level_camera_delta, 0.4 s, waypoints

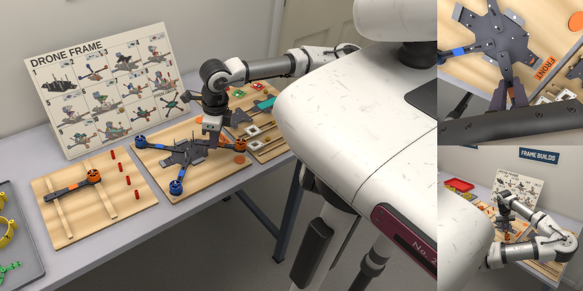R 5 728 756, 0 100 0, 18 0 98, 14. Base. Camera 800, 2 70 71, 100 -2 0

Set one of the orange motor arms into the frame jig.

R500511499500500500486
